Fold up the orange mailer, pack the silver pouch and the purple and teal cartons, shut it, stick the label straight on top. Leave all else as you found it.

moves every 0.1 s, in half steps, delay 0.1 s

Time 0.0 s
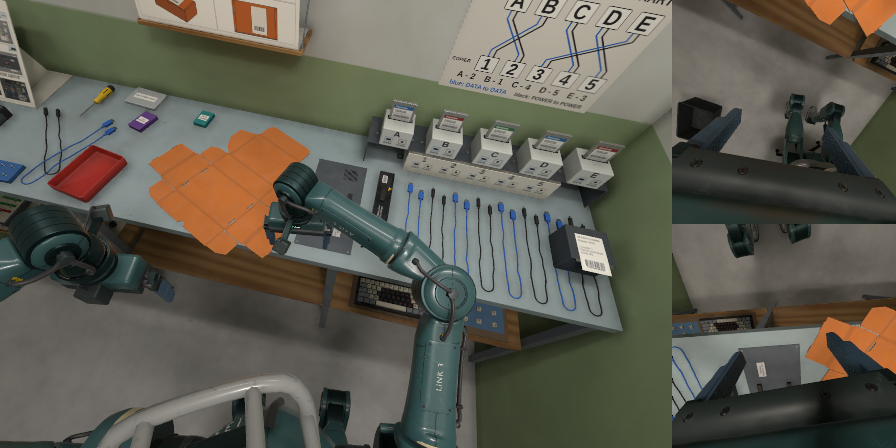C559 R495663331501600501400501505110e557621290 L425645293500600500600500495110e375602238

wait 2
B500503498
B501506497
B502508495
B502510494
B503513492
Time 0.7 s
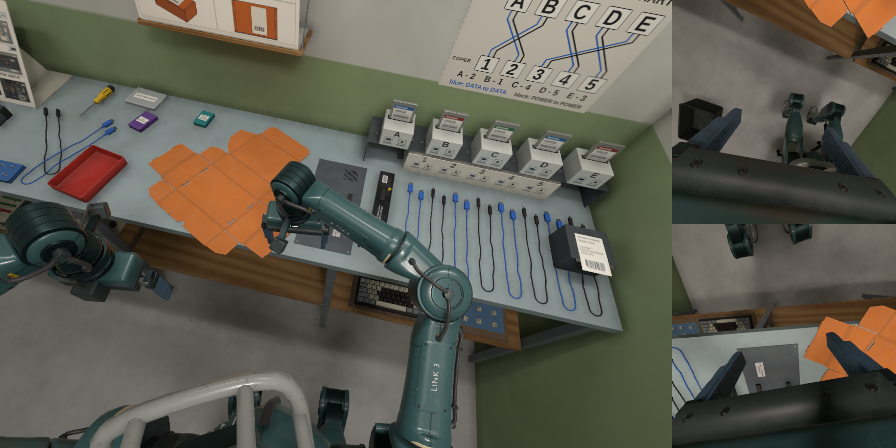C559 R493663331501600501400501506110e555621290 L423645294500600500600500494110e373602239

B503515491
B503517489
B504520488
B505522486
B505524485
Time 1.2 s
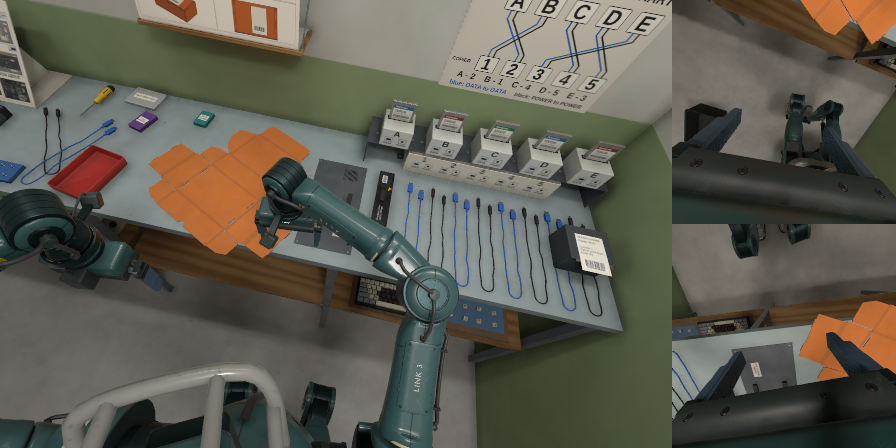C559 R488663334501600501401501511110e548621290 L417645300500600500599500489110e363602248

B505526484
B506528483
B506530481
B507531481
B507532480
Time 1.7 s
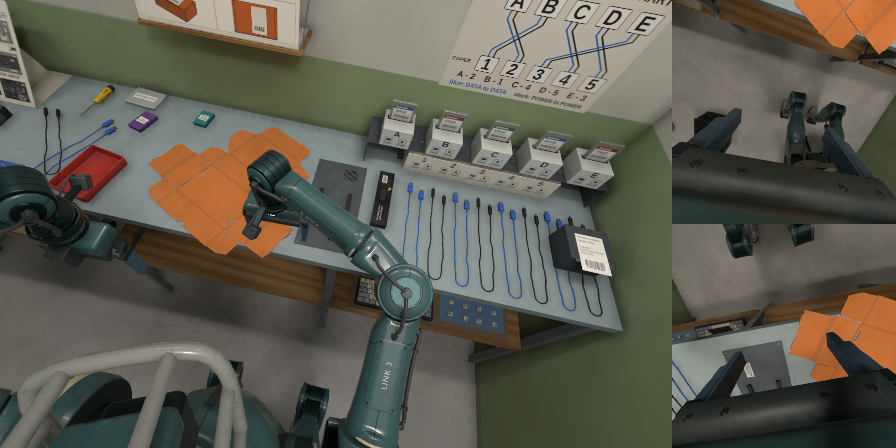C559 R481663338501600501402500518110e538621290 L407645309500600500598500482110e351602261

B507534479
B507535478
B508536477
B508537477
B508538477
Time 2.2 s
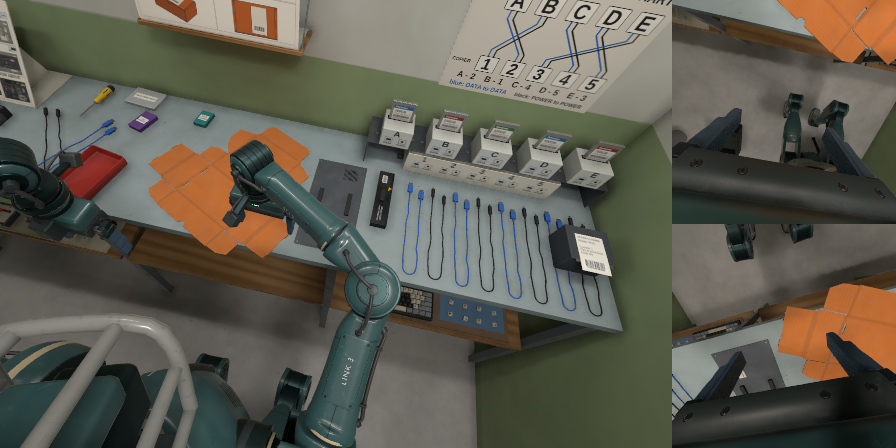C559 R473663344501600501403500526110e525621291 L397645321500600500597500474110e336602278

B508539476
B509539476
B509539476
B508539475
B508539475
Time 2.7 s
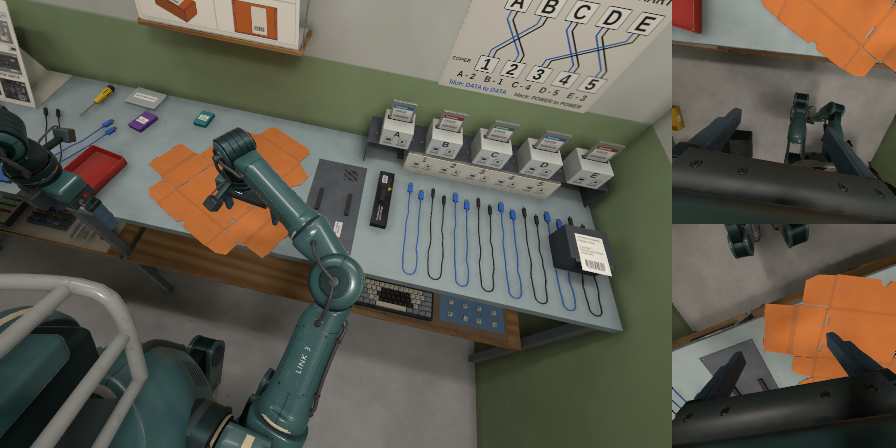C559 R464663351501600500406501535110e511621293 L386645336500600500594500465110e322602298

B508539476
B508538477
B508538477
B508537477
B508536477
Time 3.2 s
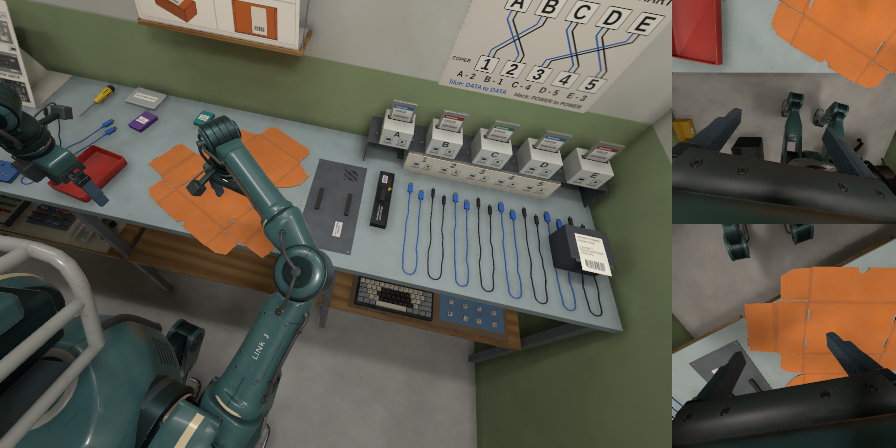C559 R456663359501600500410501543110e498621297 L377645351500600500590500457110e310602319

B508535478
B507534479
B507532480
B506530481
B506529482
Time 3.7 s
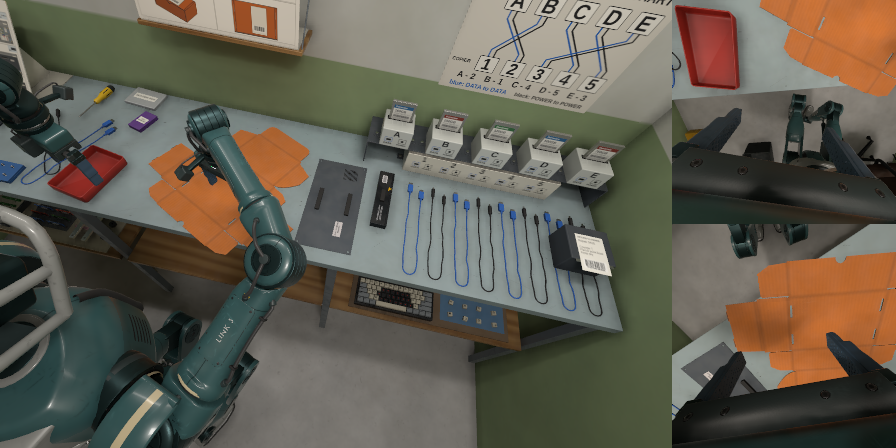C559 R450663366501600500414501550110e486621301 L371645365500600500586500450110e301602338

B506527483
B505526484
B505523486
B504521487
B504519488
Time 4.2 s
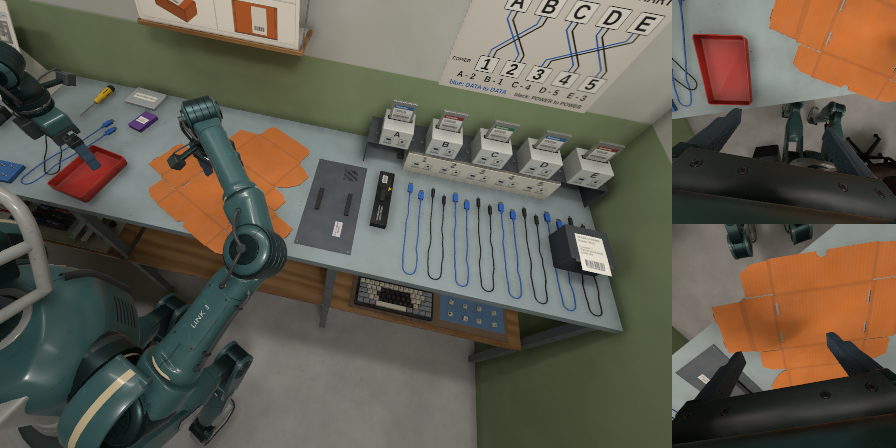C559 R446663372501600500417501555110e478621305 L367645375500600500583500445110e295602353

B503517489
B503515491
B502512493
B502509494
B502507496
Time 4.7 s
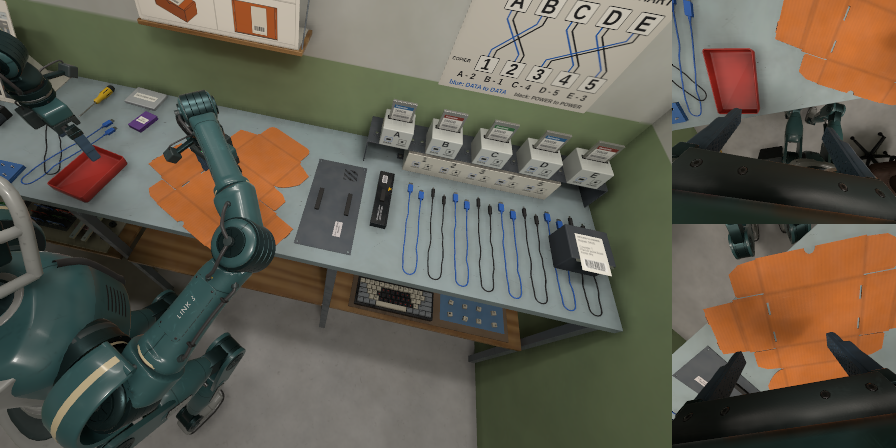C559 R444663375501600500419501558110e474621307 L365645381500600500581500442110e293602361

B501505497
hold
hold
hold
hold
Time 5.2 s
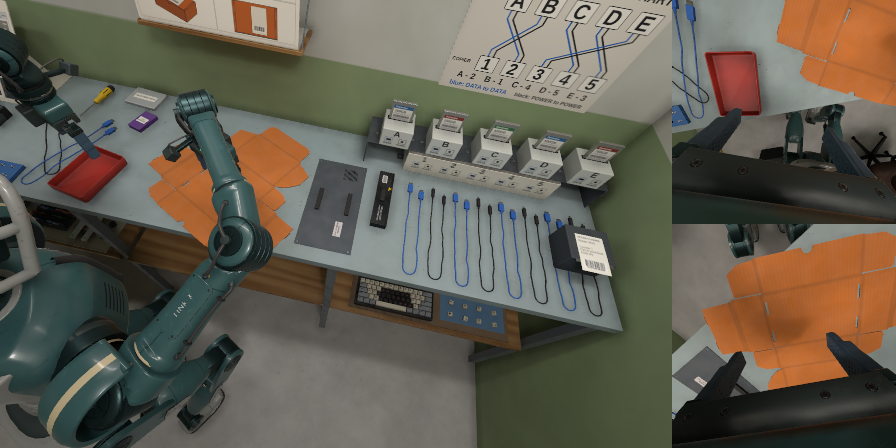C559 R443663375501600500419501559110e473621308 L364645382500600500581500441110e292602363

hold
R473504454500502500460 L500500500500500500460
R445508410500502500460 L500500500500500500460
R441512403500504500460 L500498497500500500460
R447522411499504501460e524490464 L500500500500500500460
R455534425499502501460 L500500503500500500460
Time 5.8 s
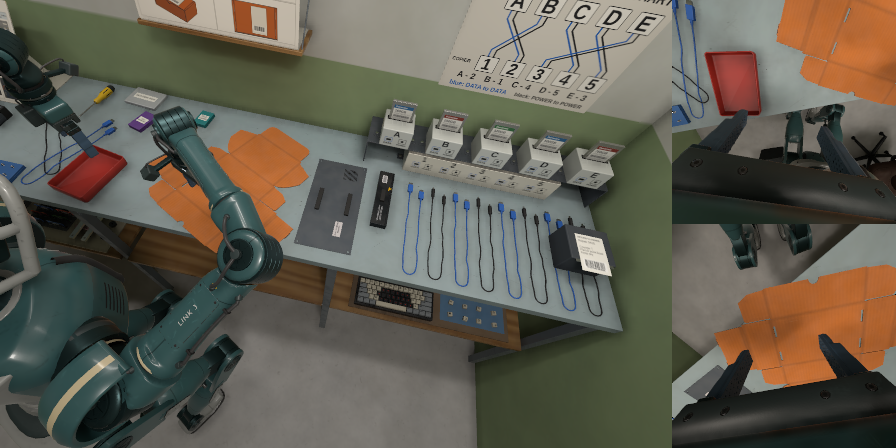C559 R433665358501600501420501560081e480619299 L364645382500600500581500441086e292602363

R461548437499502501460 L500500500500500500460
R467574448499504501460 L500500500500500500460
R474592458499502501460 L500500500500500500460
R487562476499500501460 L500500500500500500466
R494520492499500501460
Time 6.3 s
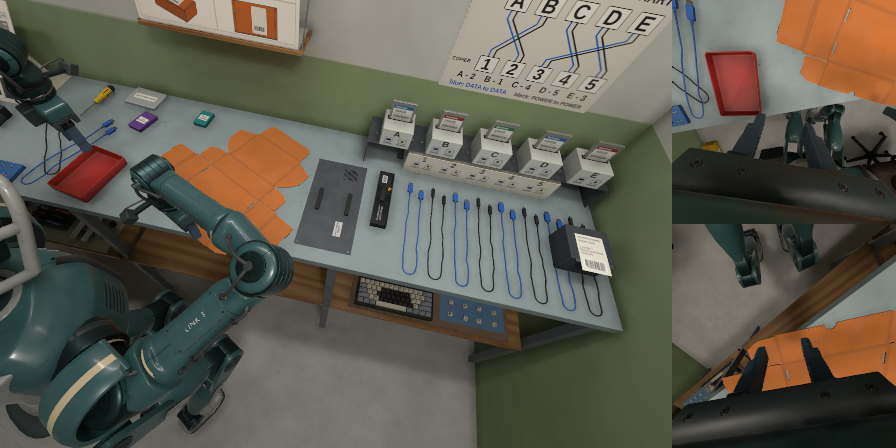C559 R424683343501600500421501562036e484624298 L364645382500600500581500441041e292602363

R499502499
R500500500
hold
hold
hold
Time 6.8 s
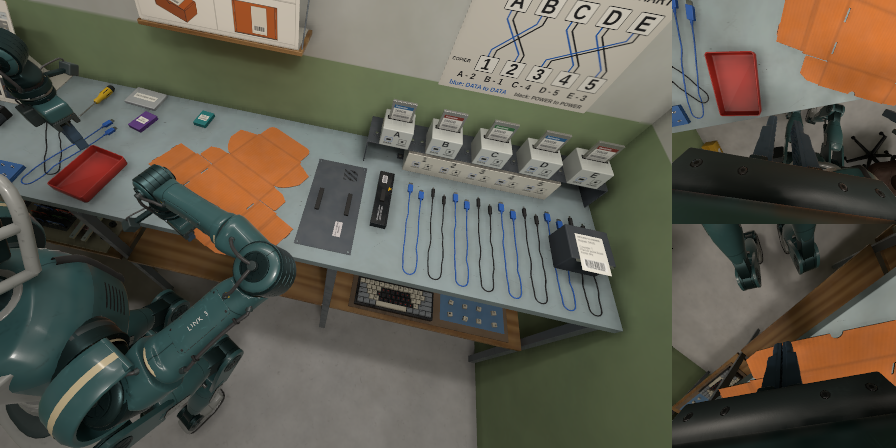C559 R424684343500600500421500562000e484624298 L364645382500600500581500441020e292602363

L499500501
L496500507500498497500
L489500514500494492500
L485502521500492489500e472520495
L480504526500492486500e467524493
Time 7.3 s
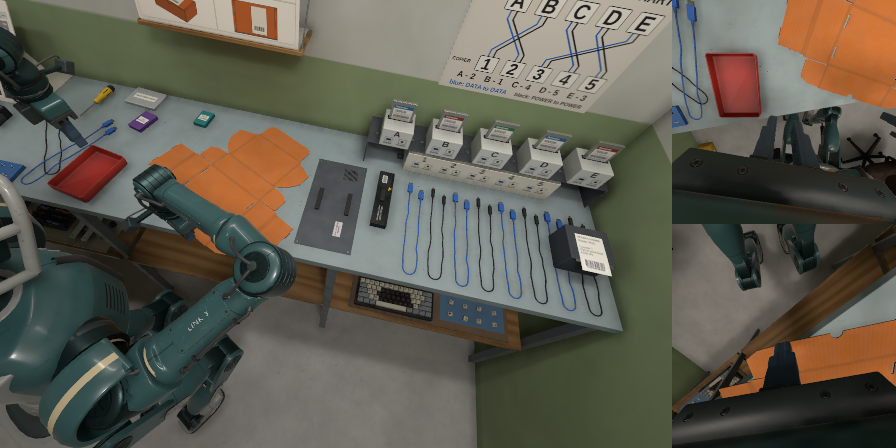C559 R424684343500600500421500562000e484624298 L362645385505600500583496444020e289605362

L476504530501492482500e460534495
L473508536500490477500e455548498
L472516540498490476500e456558499
L474522541497490475500e456568502
L481526540497492472500e460576506
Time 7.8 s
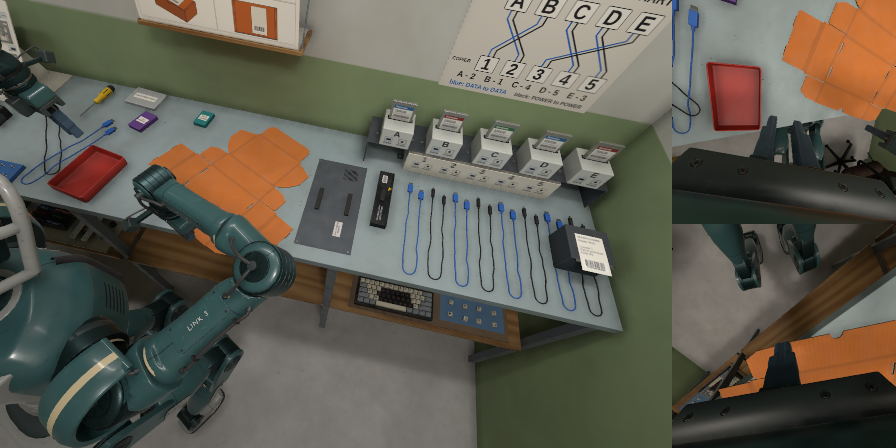C559 R424684343500600500421500562000e484624298 L355648395527596500585476452020e277619362

L489534540497494472500e468584513
L503542540495498470500e478590520
L517548537495502470500e488594524
L534550531495506470500e503596534
L555548523495510473500e519598541
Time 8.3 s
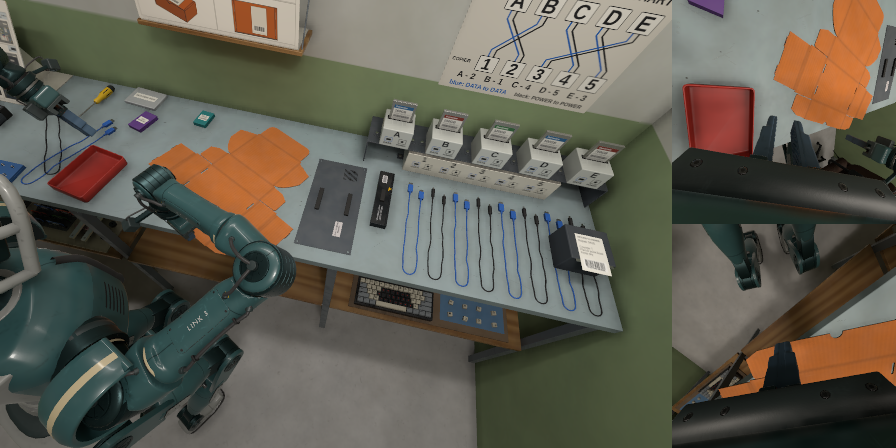C559 R424684343500600500421500562000e484624298 L357660405553584496574451454020e272645368

Re500500500 L575546518494512475500e536590549
L591542510494512477500e551582553
L602532502496514482500e563564556
Re499494496 L607530493493514487500e574548553
L610522488491510494500e581534554
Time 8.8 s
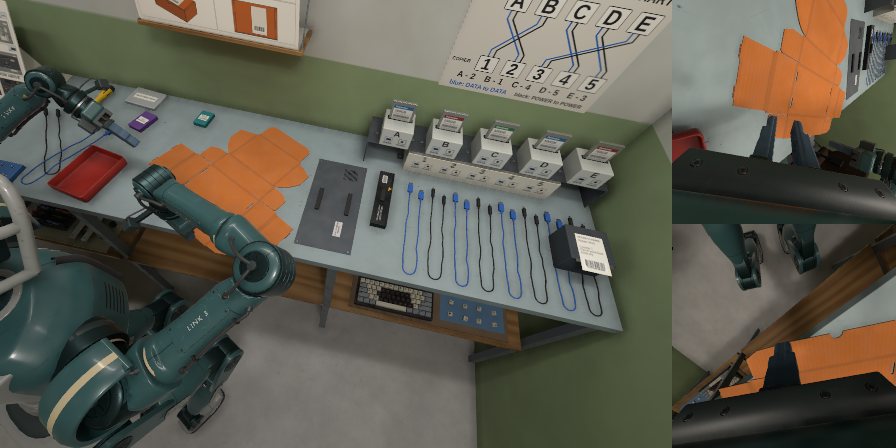C559 R424684343500600500421500562000e484624298 L382671407567572483557435450020e288665383

L612518481492508500500e587518551
L604514476494506506500e587500546
L599512474496506510500e588486542
L592510472499504513500e584478535
L583508472504502516500e577468528
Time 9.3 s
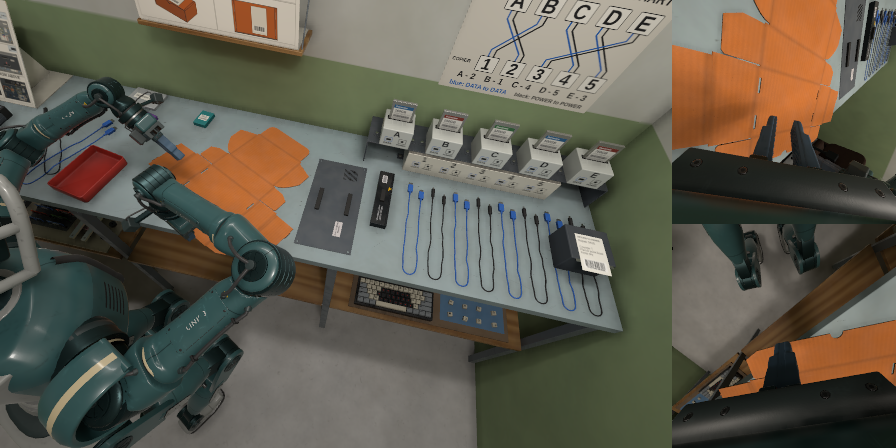C559 R424684343500600499421500562000e484623298 L411675401561575474558436449020e313665396

L575506472507502515500e577462522
L565506474509500514500e569462515
L555506478511500514500e558460509
L545504483513500513500e552460507
L538504487513498510500e545466502
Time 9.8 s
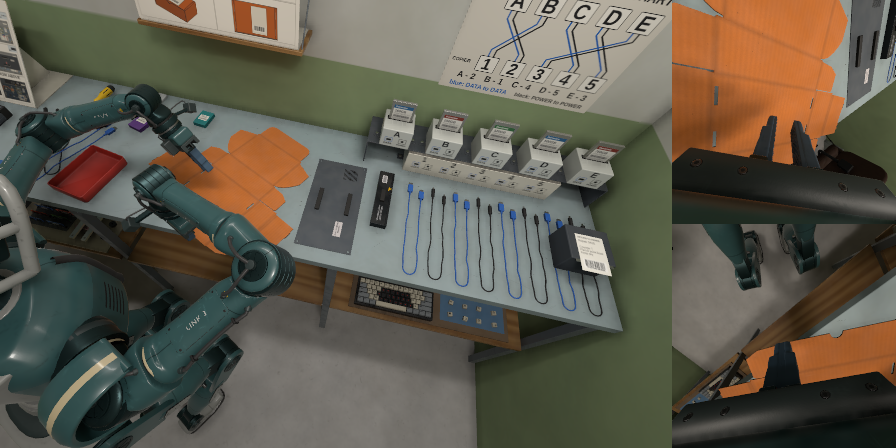C559 R424684343500600500421500562000e484623298 L428677394549585481565450443020e331654400

L530502490511498508500e534472500
L521500493510498507500e527472498
L514500497507498504500e518482498
L508500497e510488498
L503500500501500501500e503498500
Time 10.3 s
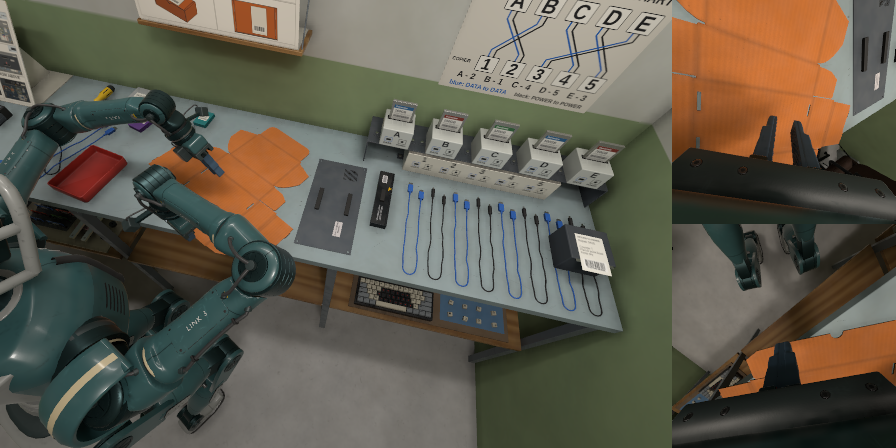C559 R424684343500600500421500562000e484623298 L434677392545589489569458441020e338648400

L500500500e503500500
hold
hold
R494526500 L490532504499500499500
R487552499503500500500 L483562509
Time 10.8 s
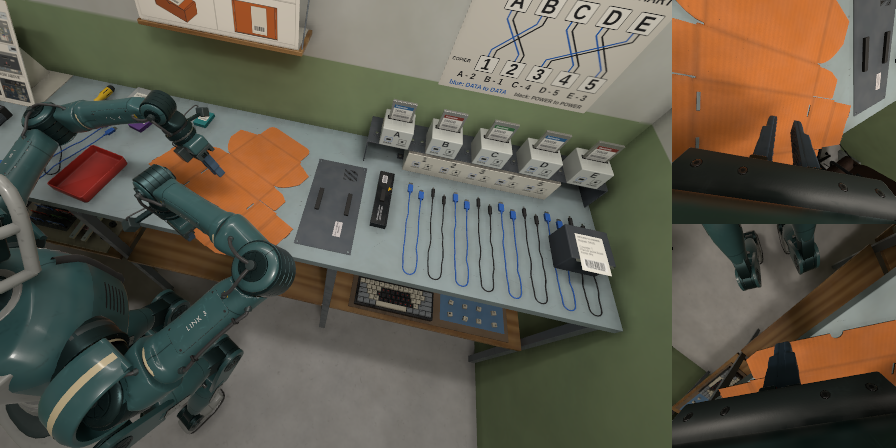C559 R423686343500600500421500562000e484624299 L433680393545589489569458441020e337650400

R490558499 L486566509
R496548499 L493554501
R499540499 L497544500
R499532501500498500500 L499538501
R500518500 L500520500
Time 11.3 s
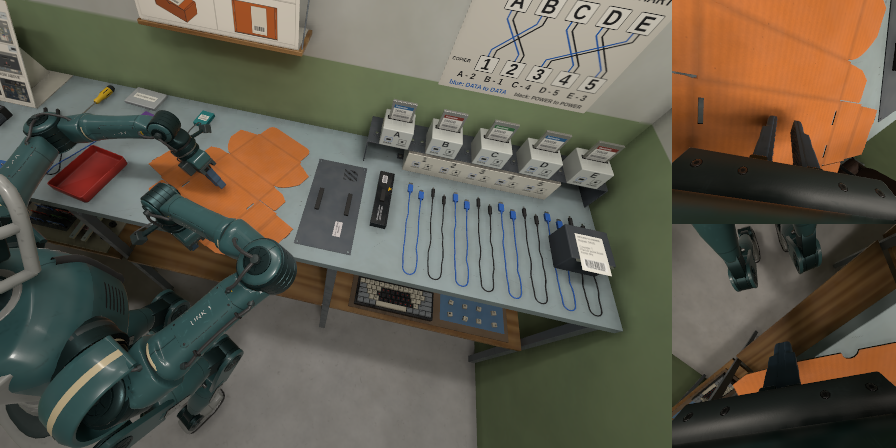C559 R422699343500600501421500561000e484630302 L431693394545589489569458441020e333656400

R500506500 L500514500500500500500
R501502501
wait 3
R501500501
hold
hold
R511498511 L501518499
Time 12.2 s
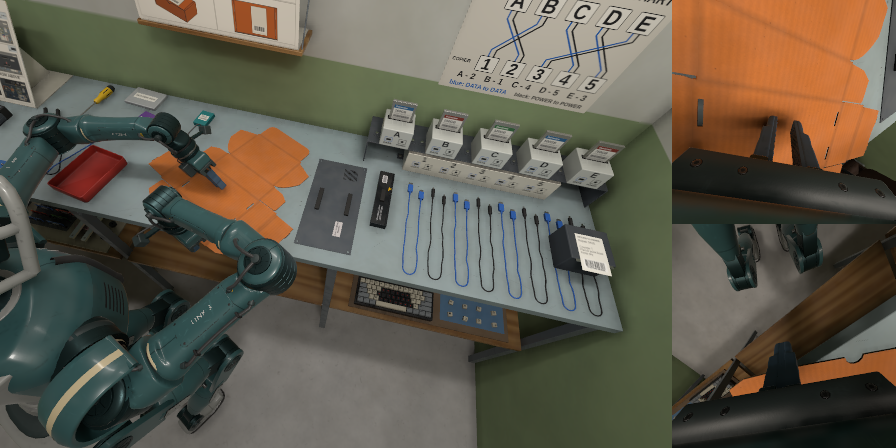C559 R422700343500600501421500561000e484631302 L431694394545588489569457441020e333657400

R520498520 L501524499
R519496518507500496500
R513494515515500487500
R513482518521500484500 L500524497
R512468520522500483500e486456492
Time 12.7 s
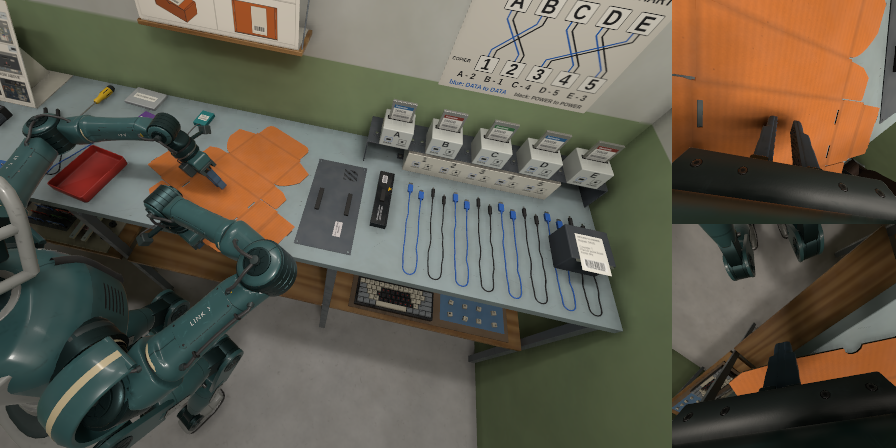C559 R425699346506600507421500561000e484630301 L431694394546588490568457441019e333657400

R513458524525500483500
R516456527524500484500
R520460531521500484500
R523466534518504490500
R526474537518514510500
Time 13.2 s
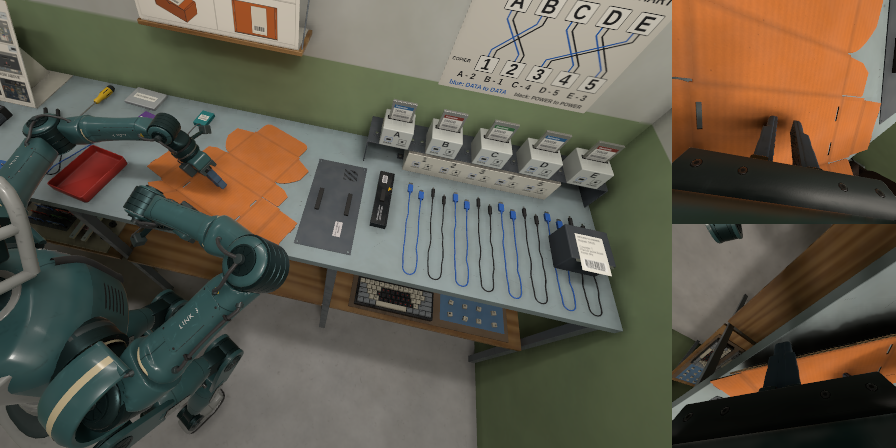C559 R429688351520595526420500561000e481620299 L432694395546588490568457441019e333657400

R530480538519526530500
R530488535517534539500
R526494531516536541500
R523498528512538539500
R523502525509540540500
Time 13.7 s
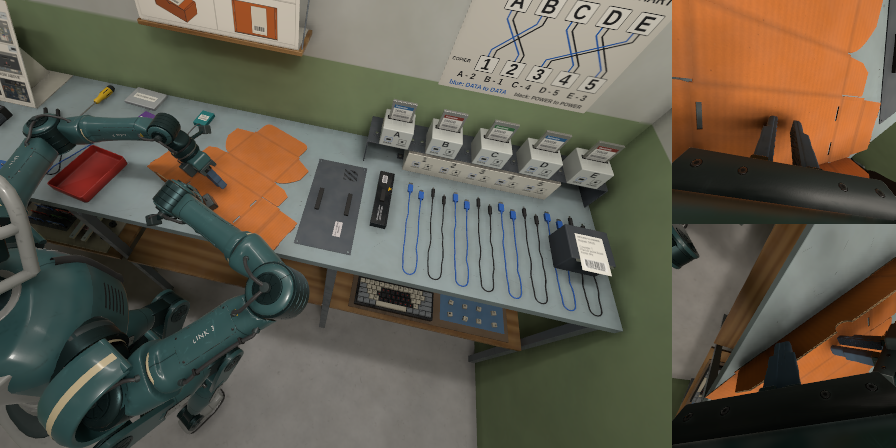C559 R435684360498592538448466578000e492627288 L432694395547588490568457441019e333657400

R523506525506540540500
R524510527503540540500
R523516525499540538500e517528480
R523522522495540537500
R520526520493534527500
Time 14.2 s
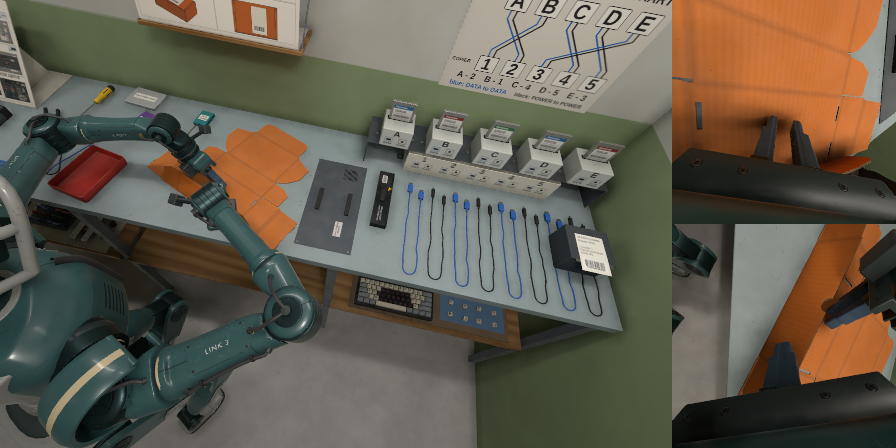C559 R440687366479587544494454588000e497636282 L432694395547588490568457441019e333657400

R519532518493528518500
R514534514494524514500
R516540513493524510500
R514542511492520506500
R516542510492516506500
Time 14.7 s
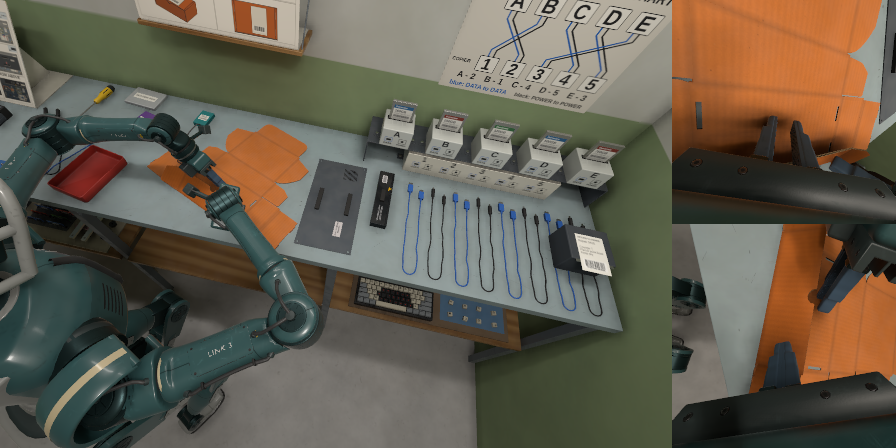C559 R441689368476585547518457588000e498639282 L432694395547588491568457440019e333657400

hold
R513538507493506499500
hold
hold
hold
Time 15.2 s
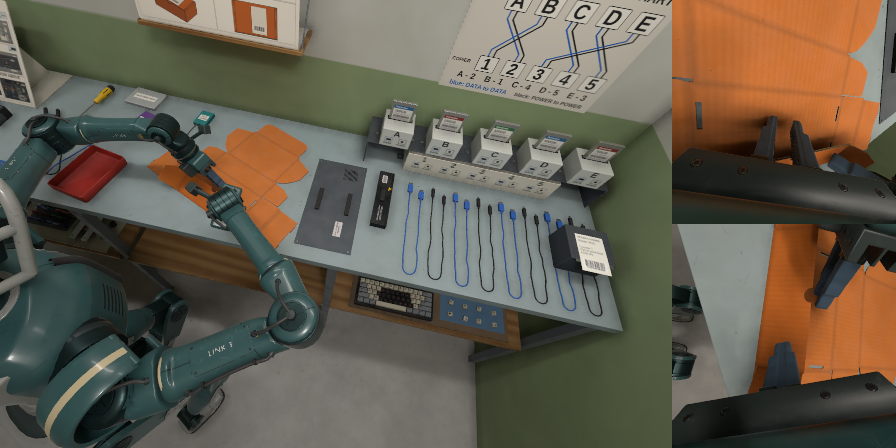C559 R441690369476585547522458588000e498640282 L432694395547588491568457440019e333657400

hold
hold
hold
hold
hold
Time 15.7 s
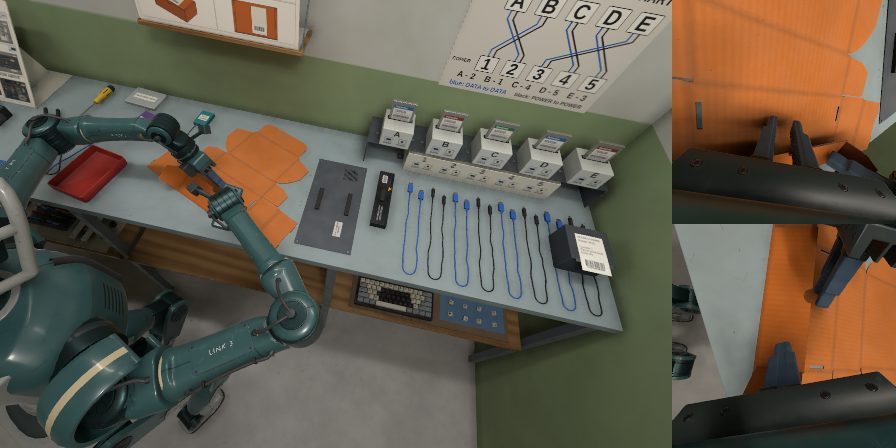C559 R442691369476585547522458588000e498640282 L432694395547588490568457441019e333657400

hold
R508524500
hold
R504504496490510504500
R497466486480528514500
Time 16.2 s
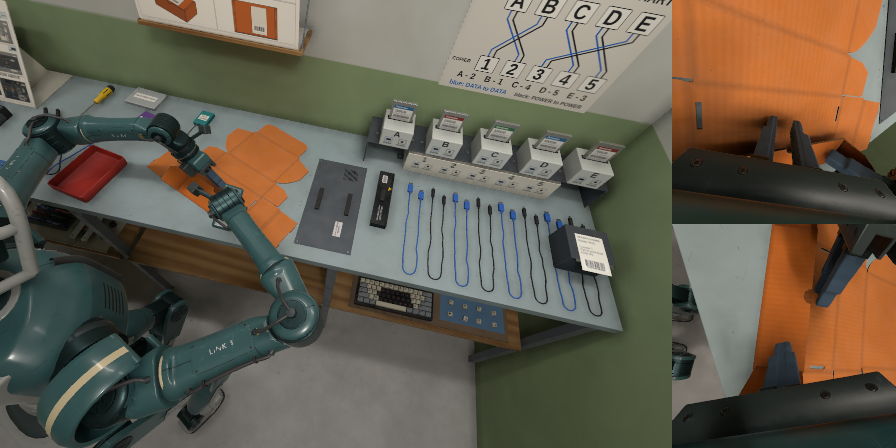C559 R442691369476585546524459588000e498640282 L432694395547588490568457441019e333657400

R498434482473542521500
R513424490470548519500e487450502
R531436497469550514500e486452503
R545456500470550513500e487466504
R550476501472552512500
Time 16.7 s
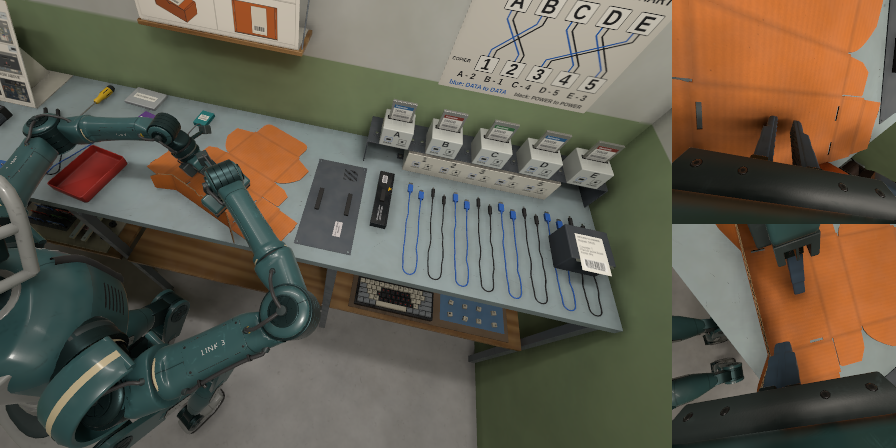C559 R446675366479592533563487576000e495631283 L432694395546588490568457441019e333657400

R550492504476552507500
R548504508479554504500
R550508509479554502500
R548512511479554502500
R548514514479554502500
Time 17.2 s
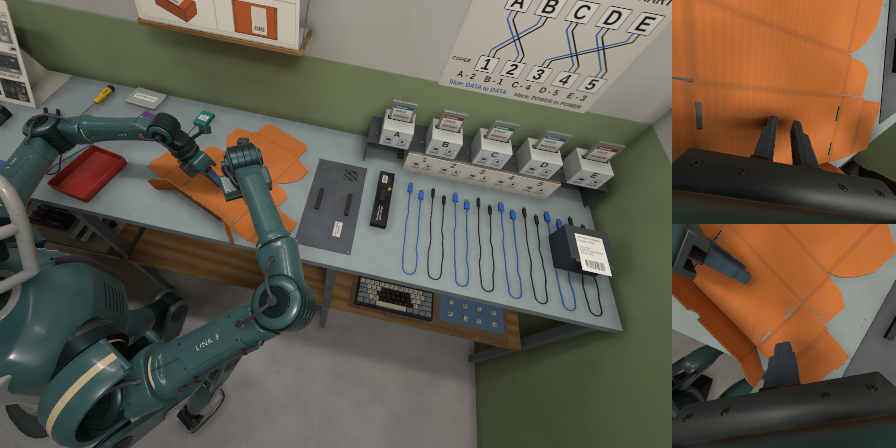C559 R461674368488597520595506531000e492626286 L432694395546588490568457441019e333657400

R547516515477554503500
R544518515477554503500
R544522518482554502500
R545528519484556499500e482500530
R545538522486556494500
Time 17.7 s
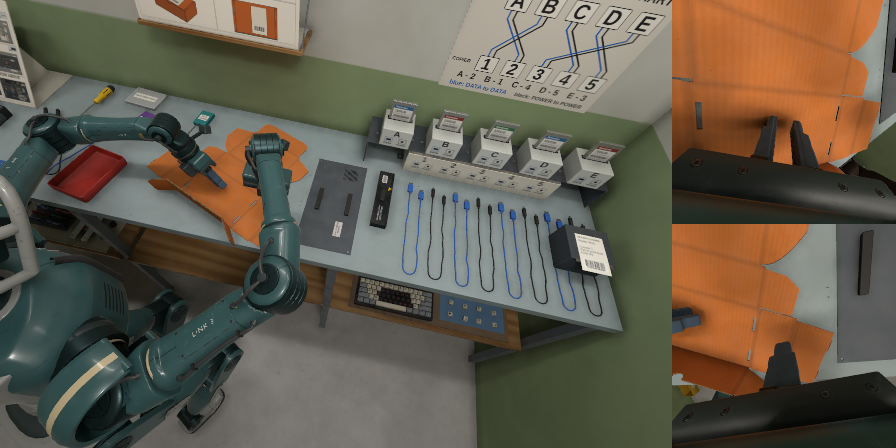C559 R472679372492599508598509482000e489626293 L432694395546588490568457441019e333657400

R544550526489556492500
R536560521491550492500
R521556513494538494500
R509548506497522497500
R503544503499508499500
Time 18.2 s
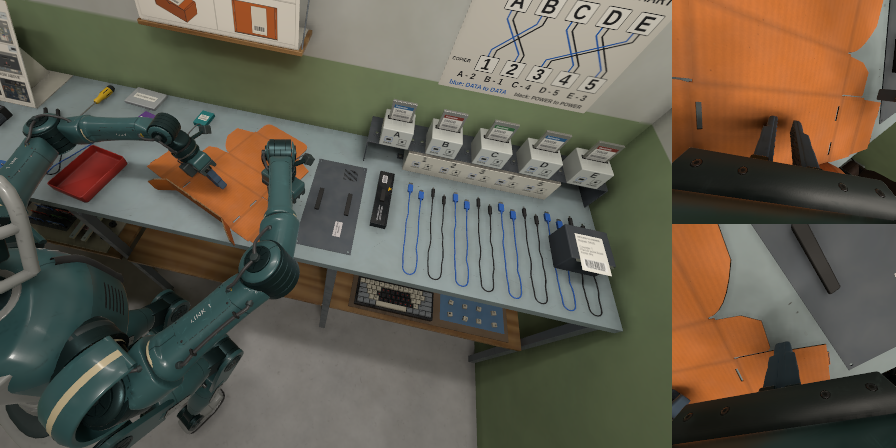C559 R481693376499600501580501440000e485632301 L432694394546588490568457441019e333657400

R501534501499502499500
hold
hold
R503504508500498500500
R509496517500496500500
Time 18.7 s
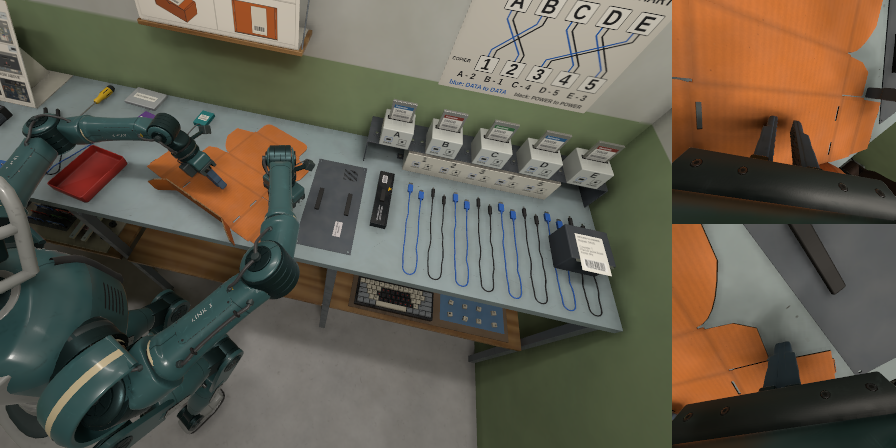C559 R482696377500600500579500439000e484633302 L432694394547588490568457441019e333657400

R512496523501494501500
R510500518501494501500
R504508510
R501514504
hold
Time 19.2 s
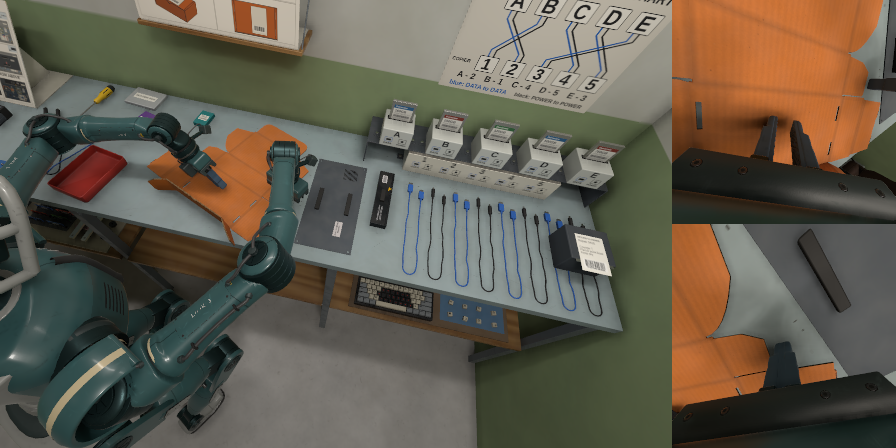C559 R483696380500600501581501442000e483635305 L432694394546588490568457441019e333657400

hold
R490508510500496500500
R482506516500494500500
R478504517
R485504513
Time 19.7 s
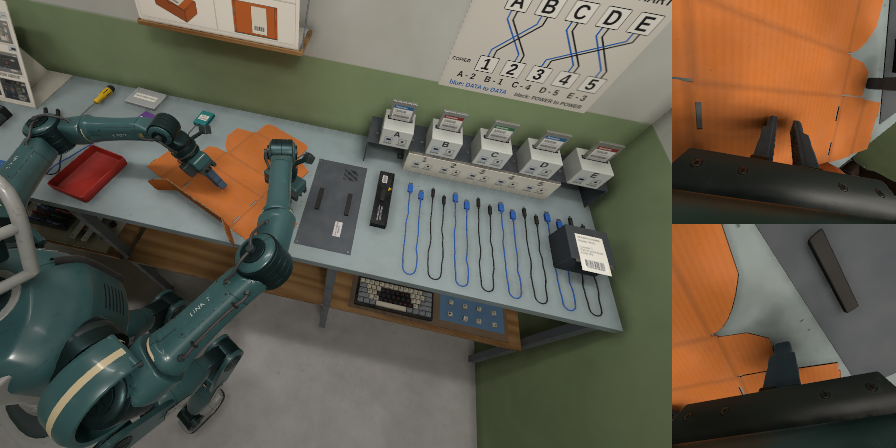C559 R481696382500600500583500444000e481635307 L432694394546588490568457441019e333657400

R492504509
R493502507
R493498507
R493494507
R490488507
R489482509
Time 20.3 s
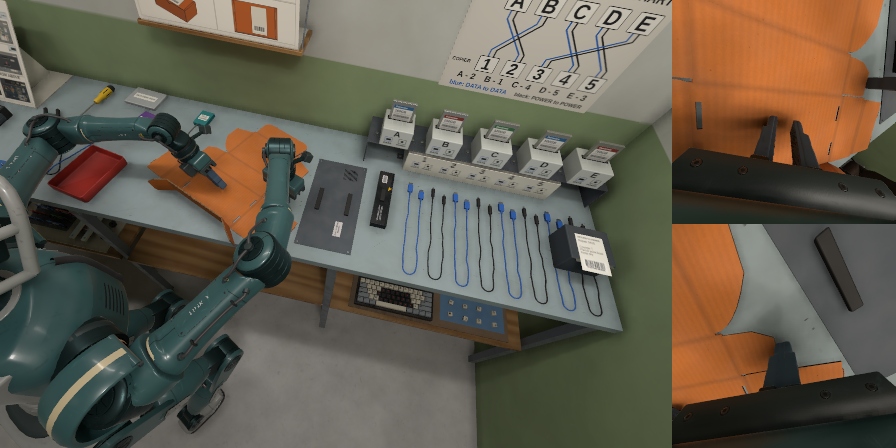C559 R481695382501600500583499444000e480634308 L432694394546588490568457441019e333657400

R486472511
R480464514
R475464517
R472470520
R469478520500498503500
